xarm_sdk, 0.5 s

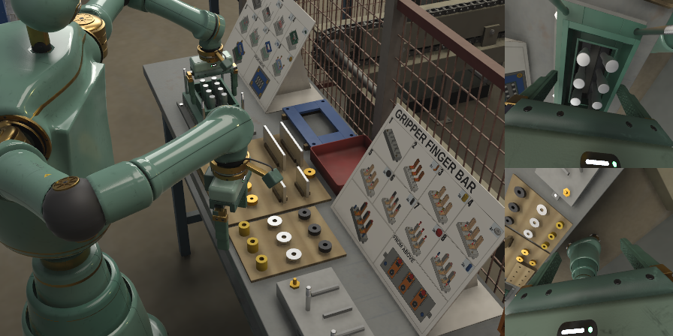R 472 -245 219, -1 -1 -100, -17 -98 1, 110. L 335 440 74, 1 -1 -100, -91 -41 0, 110. Base. Camera 607 -1144 1041, -8 79 -61, 100 9 -2
right.set_servo_cartesian([471.5, -245.5, 219.4, 179.6, 0.2, -9.9])
right.set_gripper_position(850)
left.set_servo_cartesian([334.6, 440.3, 73.8, -179.9, -0.8, -65.6])
left.set_gripper_position(850)
base.move(0.0, 0.0, 0.0)

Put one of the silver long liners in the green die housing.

right.set_servo_cartesian([471.5, -245.5, 219.6, 179.7, 0.2, -9.9])
left.set_servo_cartesian([375.3, 400.8, 142.6, -179.8, -0.4, -66.0])
left.set_gripper_position(312)
